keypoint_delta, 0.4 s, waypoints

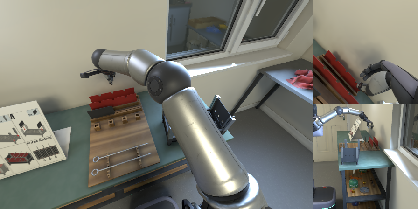R -233 383 500, -2 100 7, -30 -7 95, 13, tips 13 26 104, 20 52 105, 6 52 106, -8 34 55. Base. Head -18 48. Camera 621, 0 75 67, 100 0 0

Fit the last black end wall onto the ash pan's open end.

R492498493503501498501500506t500501500i500499500m500500500r500500500 B469574506
